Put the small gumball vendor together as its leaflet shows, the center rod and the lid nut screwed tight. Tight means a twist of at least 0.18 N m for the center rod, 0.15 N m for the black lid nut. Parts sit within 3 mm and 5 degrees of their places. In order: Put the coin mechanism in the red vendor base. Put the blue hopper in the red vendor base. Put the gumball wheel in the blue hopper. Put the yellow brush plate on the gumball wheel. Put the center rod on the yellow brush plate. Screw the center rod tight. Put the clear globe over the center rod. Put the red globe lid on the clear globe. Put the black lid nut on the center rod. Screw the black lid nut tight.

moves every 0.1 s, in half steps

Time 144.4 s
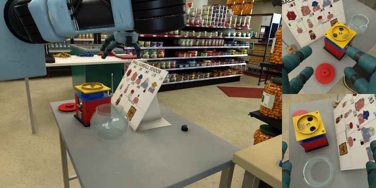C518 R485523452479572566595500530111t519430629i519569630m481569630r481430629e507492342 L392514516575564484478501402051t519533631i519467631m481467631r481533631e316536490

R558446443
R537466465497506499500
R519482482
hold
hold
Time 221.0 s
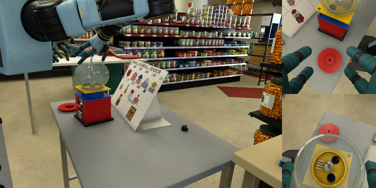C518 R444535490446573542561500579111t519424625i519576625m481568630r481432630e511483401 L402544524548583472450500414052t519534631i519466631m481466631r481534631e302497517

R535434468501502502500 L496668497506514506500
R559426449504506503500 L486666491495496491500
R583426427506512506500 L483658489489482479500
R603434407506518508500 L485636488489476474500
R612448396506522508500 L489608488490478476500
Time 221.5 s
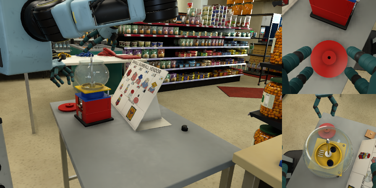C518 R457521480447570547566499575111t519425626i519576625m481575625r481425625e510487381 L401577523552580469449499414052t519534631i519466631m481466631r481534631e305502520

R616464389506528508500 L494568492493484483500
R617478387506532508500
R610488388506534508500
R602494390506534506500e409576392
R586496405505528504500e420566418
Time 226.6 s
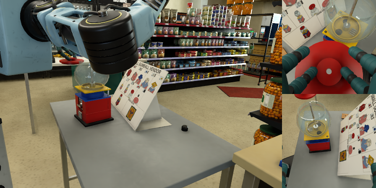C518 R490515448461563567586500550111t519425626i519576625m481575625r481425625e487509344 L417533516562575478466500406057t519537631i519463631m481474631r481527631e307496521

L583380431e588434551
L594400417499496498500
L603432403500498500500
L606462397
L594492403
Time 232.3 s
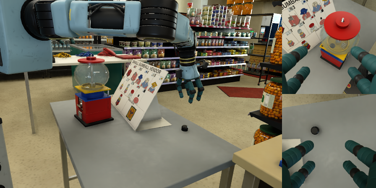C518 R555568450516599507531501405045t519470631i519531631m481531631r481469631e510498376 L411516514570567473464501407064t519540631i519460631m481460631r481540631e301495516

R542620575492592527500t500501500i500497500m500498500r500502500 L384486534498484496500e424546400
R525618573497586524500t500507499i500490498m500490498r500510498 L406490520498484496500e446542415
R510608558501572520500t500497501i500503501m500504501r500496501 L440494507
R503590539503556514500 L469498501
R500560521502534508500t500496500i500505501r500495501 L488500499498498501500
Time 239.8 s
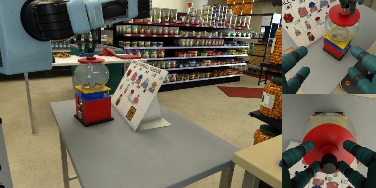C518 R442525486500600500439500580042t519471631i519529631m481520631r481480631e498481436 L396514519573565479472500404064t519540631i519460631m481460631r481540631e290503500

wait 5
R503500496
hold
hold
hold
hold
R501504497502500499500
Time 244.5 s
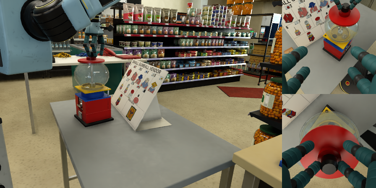C518 R450529487499600501464501407042t519471631i519529631m481520630r481480630e496463426 L396514519573565479472500404064t519540631i519460631m481460631r481540631e290503500

R485500476498656501500e473456487
R481500481500656500500e468454490
R478500484500656500500e461452494
R477500492498656501500e454452499
R478500496498648501500e452456503
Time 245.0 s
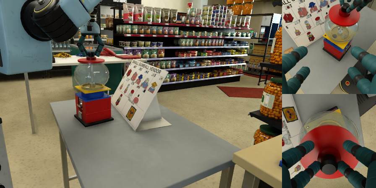C518 R446530484500600501401500490042t519471631i519529631m481520630r481480630e489453424 L396514519573565479472500404064t519540631i519460631m481460631r481540631e290503500

R486498499498608501500
R492498497500560500500
hold
R500500496
hold
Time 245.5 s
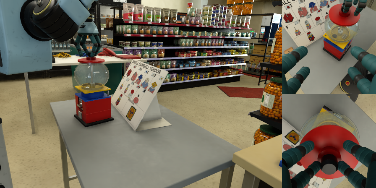C518 R444529485500600501407500537042t519471631i519529631m481520630r481480630e484449424 L396514519573565479472500404064t519540631i519460631m481460631r481540631e290503500

hold
R508500494500452500500m500492498r500508498
R514500493500406500500m500499500r500499500
R521500493500366500500t500498500i500502500m500502500r500498500
R524500499500352500500t500497500i500503500m500504500r500497500
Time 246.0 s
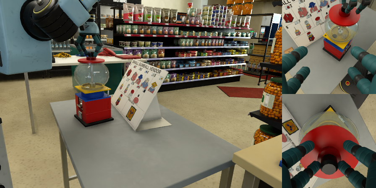C518 R446529484500600501400500499042t519470631i519529631m481522631r481478631e488452424 L396514519573565479472500404064t519540631i519460631m481460631r481540631e290503500

R523500506500348500500t500499500
R520500512500350500500m500507500r500493500
R516498514500350500500m500507500r500493500e525542514
R513498516500350500500e519538515
R509498518502350499500r500496500e514534518
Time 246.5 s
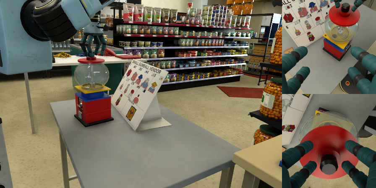C518 R450529487499600500453500412046t519469631i519531631m481529631r481471631e495462426 L396514519573565479472500404064t519540631i519460631m481460631r481540631e290503500

R504500520502350499500e509534522
R500500521502350499500m500501500
R495500521502350499500
R490498519500350500500
R486498516502350499500
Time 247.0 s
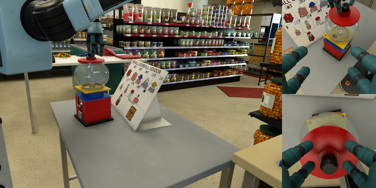C518 R449529491500600500554500416046t519469631i519531631m481531631r481469631e496469431 L396514519573565479472500404064t519540631i519460631m481460631r481540631e290503500

R481498512503350501500e495524525
R479500507503350501500
R477498503501350502500
R477498499500350500500
R477498494500350500500
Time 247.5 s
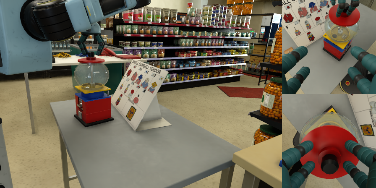C518 R445529493500600500600500506046t519469631i519531631m481531631r481469631e496474436 L396514519573565479472500404064t519540631i519460631m481460631r481540631e290503500

R478500489502350499500e499520512
R479500482501350502500e502518508
R482500478501350502500
R487500475500350500500
R493500474500350500500
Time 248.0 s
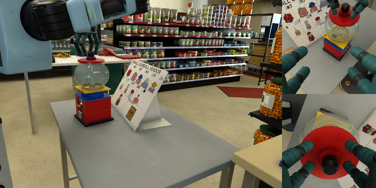C518 R441529491500600500544500590046t519469631i519531631m481531631r481469631e496479438 L396514519573565479472500404064t519540631i519460631m481460631r481540631e290502500

R499500473500350500500
R505498475500358500500
R505498479500398500500e508512494
R503500489500444500500
R501500493
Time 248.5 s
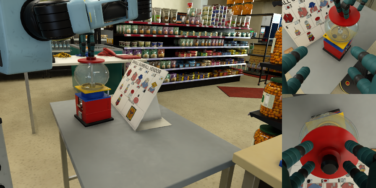C518 R441529487500600501461499592046t519469631i519531631m481531631r481469631e499483436 L396514519573565479472500404064t519540631i519460631m481460631r481540631e290503500

hold
hold
R501498497500500500500
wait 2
Rm500491501r500509501
R501500497m500483496r500517496
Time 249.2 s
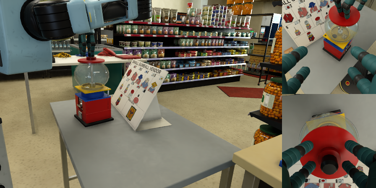C518 R441529487500600500459500591046t519469631i519531631m481527631r481473631e498482436 L396514519573565479472500404064t519540631i519460631m481460631r481540631e290503500

Rm500483496r500517496
Rm500484495r500516495
Rm500484494r500516494
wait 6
R500496496
hold
hold
R497496504500546500500
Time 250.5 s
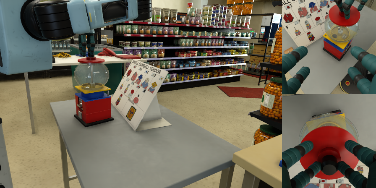C518 R441529487500600500459500591046t519469631i519531631m481520629r481481629e499483436 L396514519573565479472500404064t519540631i519460631m481460631r481540631e290503500

R495496512500594500500
R496496518500632500500
R501496520500646500500e487472505
R506496520500650500500
R512496519500650500500
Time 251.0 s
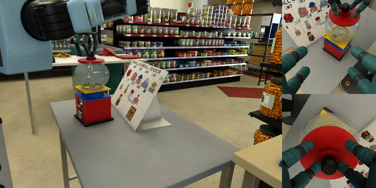C518 R441529491499600499547501588046t519469631i519531631m481520629r481481629e496479438 L396514519573565479472500404064t519540631i519460631m481460631r481540631e290503500

R516496514502650499500
R520496512502650499500
R523496506501650497500e498474488
R523496501499650498500e499472485
R525496496500650500500e501472481
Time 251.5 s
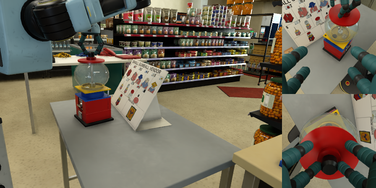C518 R445529494500600500600500502046t519469631i519531631m481520629r481481629e496475436 L396514519573565479472500404064t519540631i519460631m481460631r481540631e290503500

R525496491500652500500e502474478
R524496485500652500500e503474476
R521496480500650500500e503474476
R517496477500650500500e502470474
R513496473498650501500e499468473
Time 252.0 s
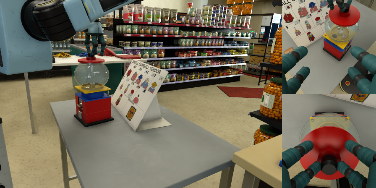C518 R450529491500600501550501413046t519469631i519531631m481520629r481481629e497469431 L396514519573565479472500404064t519540631i519460631m481460631r481540631e289503500

R507496471498650501500
R502496470498650501500
R496496471498650501500
R492496472498650501500
R487496475498650501500e478458484
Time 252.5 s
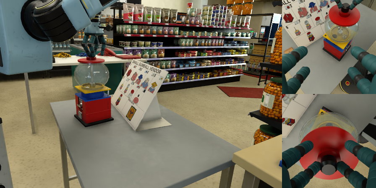C518 R450529486500600500449500414046t519469631i519531631m481519629r481480629e496463426 L396514519573565479472500404064t519540631i519460631m481460631r481540631e289503500

R482496478498650501500
R479496482498650501500
R476496485500650500500
R476496492500650500500
R477496499500642500500
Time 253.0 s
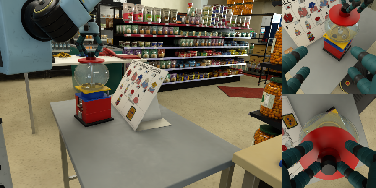C518 R445530484500600500400500503046t519469631i519531631m481519629r481480629e489453424 L396514519573565479472500404064t519540631i519460631m481460631r481540631e290503500

R484496499501604502500
R493496499501558502500
hold
hold
hold
hold
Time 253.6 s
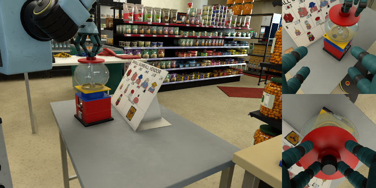C518 R444529484500600500407500537046t519469631i519531631m481520629r481480629e485450424 L396514519573565479472500404064t519540631i519460631m481460631r481540631e290503500

R508496494500452500500m500492497r500508497
R514496493502406499500m500499500r500499500e528524497
R521496493502368499500t500498500i500502500m500502500r500498500e539536497
R524498499502354499500t500495500i500505500m500504500r500496500e538540500
R523498506500350500500t500498500i500502500e538544507
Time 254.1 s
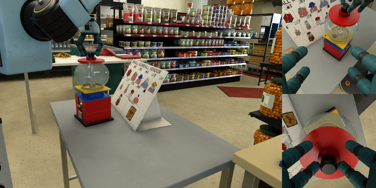C518 R447529484500600500403500478049t519467631i519533631m481522630r481477630e490455424 L396514518573565479472500404064t519540631i519460631m481460631r481540631e290503500

R522500511500350500500e532546510
R519500515500350500500m500507501r500493501e526544516
R516500517502350499500m500508501r500492501e522542516
R510500519502348499500m500508501r500493501e516538521
R504500520502348499500e510536524
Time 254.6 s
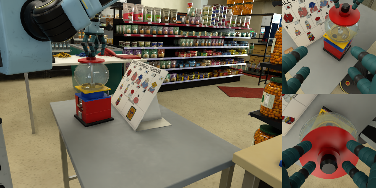C518 R450529487500600500472500404051t519467631i519534631m481530631r481469630e496464426 L396514519573565479472500404064t519540631i519460631m481460631r481540631e290503500

R498500522502350499500r500497501e505534527
R493500522502350499500e503534528
R488500520500350500500e501532527
R486500516500350500500e497530529
R481498512501350502500m500501500e497528524
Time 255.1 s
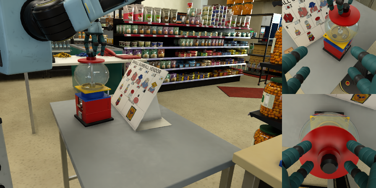C518 R449529492500600499571500429051t519467631i519534631m481533631r481466631e496470432 L396514519573565479472500404064t519540631i519460631m481460631r481540631e290503500

R479498507503350501500e496524522
R476498501503350501500
R474500498503350501500
R476500492500350500500
R478500489500350500500
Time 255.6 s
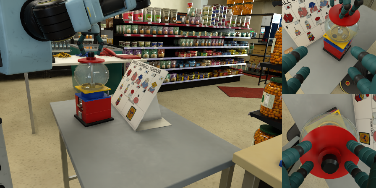C518 R444529493500600500596500527051t519467631i519534631m481533631r481466631e496475437 L396514519573565479472500404064t519540631i519460631m481460631r481540631e290503500

R480500483500350500500e502520508
R483500480500348500500e505518504
R487500475500348500500
R492498472500350500500
R499500473500350500500
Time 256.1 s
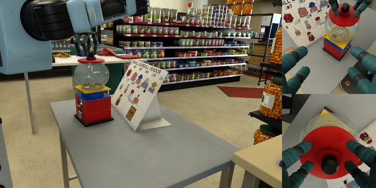C518 R441529490500600500523500597051t519467631i519534631m481533631r481466631e497480438 L396514519573565479472500404064t519540631i519460631m481460631r481540631e290503500

R505500475500358500500
R506500481500396500500
hold
hold
hold
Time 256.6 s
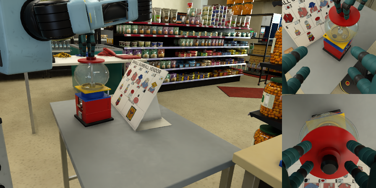C518 R441529487500600501458499591051t519467631i519534631m481533631r481466631e499484437 L396514519573565479472500404064t519540631i519460631m481460631r481540631e290503500

hold
hold
hold
Rm500492500r500508500
Rm500493502r500508502
Rm500483497r500517497
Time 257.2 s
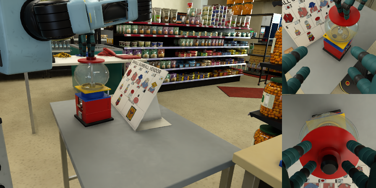C518 R441529487500600500458500591051t519467631i519534631m481528632r481473632e499484437 L396514519573565479472500404064t519540631i519460631m481460631r481540631e290503500

Rm500483496r500517496
Rm500483495r500517495
Rm500484494r500516494
Rm500484494r500516494
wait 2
R497498504500546500500e493486504
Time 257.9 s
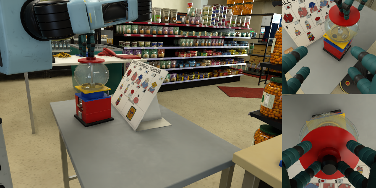C518 R441529487500600500458500591051t519467631i519534631m481520630r481480630e499484437 L396514519573565479472500404064t519540631i519460631m481460631r481540631e290503500

R495498512500594500500
R496498518500632500500
R500498521500646500500
R506496520500650500500e491476500
R512498519500650500500e492474497
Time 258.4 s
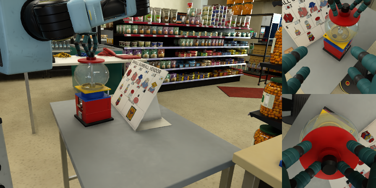C518 R441529491500600499547501588051t519467631i519534631m481520630r481481630e496480438 L396514519573565479472500404064t519540631i519460631m481460631r481540631e290503500

R516498514502650499500
R520498512502650499500
R522498507502650499500
R524496503502650499500
R525498496500650500500e503474480
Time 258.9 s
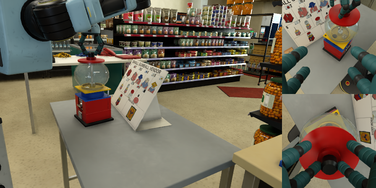C518 R445529494500600500600500503051t519467631i519534631m481520630r481481630e496475436 L396514519573565479472500404064t519540631i519460631m481460631r481540631e290503500

R525498491500652500500
R524498485500652500500
R521498480499650498500
R517496477499650498500e500470475
R513498473500650500500e498466474
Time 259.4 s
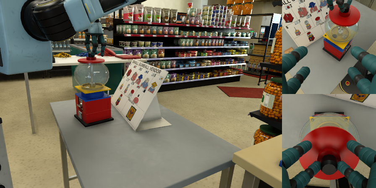C518 R450530491500600500551500414051t519467631i519534631m481520630r481480630e497470431 L396515519573565479472500404064t519540631i519460631m481460631r481540631e289503500

R507496471500650500500
R503498471500650500500
R497498472498650501500
R492498472498650501500e483462482
R487498475498650501500
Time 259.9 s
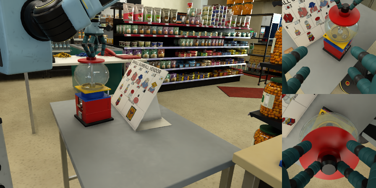C518 R450530486500600501449501414051t519467631i519534631m481519630r481480630e496463426 L396514519573565479472500404064t519540631i519460631m481460631r481540631e289503500

R483498477498650501500
R479496482498650501500
R476496485498650501500
R476496492500650500500e456454498
R476498497500642500500e454454502
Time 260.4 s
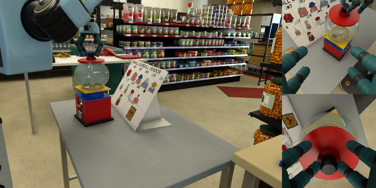C518 R445530484500600500400500502051t519467631i519534631m481520630r481480630e489454424 L396514519573565479472500404064t519540631i519460631m481460631r481540631e290503500

R484498499501604502500
R490498498501558502500
hold
hold
hold
hold
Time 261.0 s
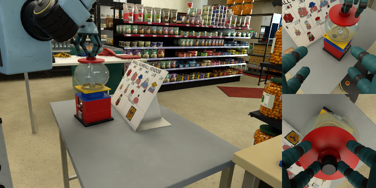C518 R444530484500600500407500537051t519467631i519534631m481520630r481480630e485450424 L396514519573565479472500404064t519540631i519460631m481460631r481540631e290503500

R508496494500452500500m500492498r500508498
R516496492500406500500m500501500r500501500
R522498495500366500500t500498500i500502500m500502500r500498500
R524498499501354502500t500495500i500505500m500504500r500496500
R523500506501350502500t500496500i500504500m500504500r500496500
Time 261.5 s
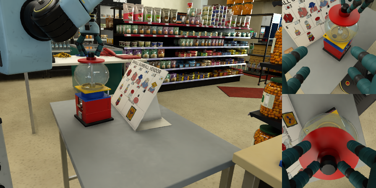C518 R447529484500600500403500477054t519465631i519535631m481522630r481477631e491456424 L396514518573565479472500404064t519540631i519460631m481460631r481540631e290503500

R522500511502350499500t500499500i500501500e529542507
R519500515502350499500t500501500i500499500m500505500r500496500e522538511
R514500518502350499500m500510500r500491500e517536516
R510500519502350499500m500510501r500491500e513536520
R505500522502350499500i500499500r500493500
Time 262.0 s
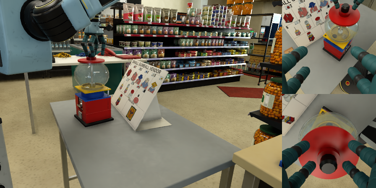C518 R450529487500600500473500404056t519464631i519537631m481531630r481469631e496464427 L396514519573565479472500404064t519540631i519460631m481460631r481540631e289503500

R498500522502350499500r500496500
R493500522500350500500m500502500
R490500519500350500500
R486498516500348500500e498528526
R481498512503348501500e496524522
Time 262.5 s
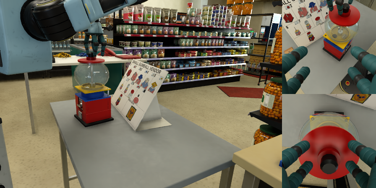C518 R449529492500600499571500429056t519464631i519536631m481535631r481465631e497471432 L396514519573565479472500404064t519540631i519460631m481460631r481540631e290503500

R477498508503350501500e494522523
R476500501503350501500e495522521
R476500497500350500500
R476500492500350500500
R478500489500350500500
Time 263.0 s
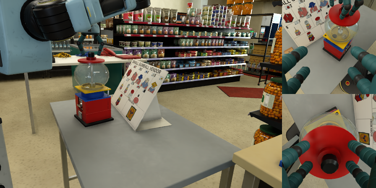C518 R444529493500600500596500528056t519464631i519536631m481536631r481465631e496476437 L396514519573565479472500404064t519540631i519460631m481460631r481540631e290503500

R480500483501350502500
R484498479501350502500e505520504
R489500474500350500500e505518502
R492500472500350500500e508518498
R497500472500350500500e512520493
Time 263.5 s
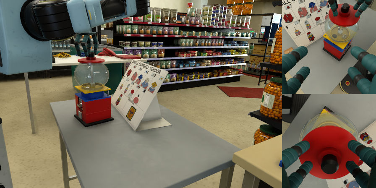C518 R441529490500600500523500597056t519464631i519536631m481536631r481465631e497480438 L396514519573565479472500404064t519540631i519460631m481460631r481540631e290503500

R503498476500358500500
R506498481500396500500
hold
hold
hold
